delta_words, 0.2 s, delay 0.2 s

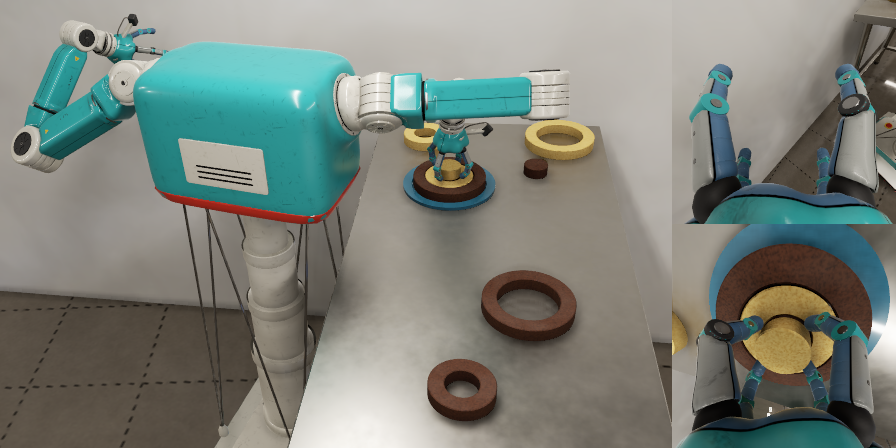R 220 910 1520, 0 99 17, -65 13 -75, 63, tips 0 -38 123, 38 0 123, 0 38 123, -38 0 123. L -538 673 1779, 56 55 63, 83 -29 -48, 126, tips 0 73 123, 73 0 123, 0 -73 123, -73 0 123. Base. Camera 962, -4 57 82, 100 7 0

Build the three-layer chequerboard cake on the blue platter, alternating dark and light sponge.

R up 3 open 6t500497500i503500500m500502500r497500500 L right 0 B500500500
